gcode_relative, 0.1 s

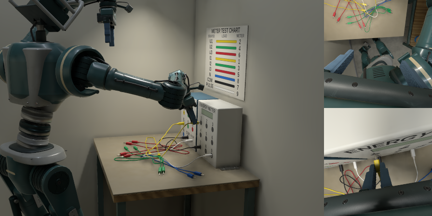R 545 -352 164, 33 -22 -92, -57 -82 -1, 11. L 256 -132 507, -8 -12 -99, -76 -63 14, 110. Base. Camera -770 -1243 520, 76 62 -19, 63 -77 1

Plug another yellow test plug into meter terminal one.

T1 G91 G1 X4.8 Y-3.3 Z0.0 A0.0 B0.0 C0.0 S0.0
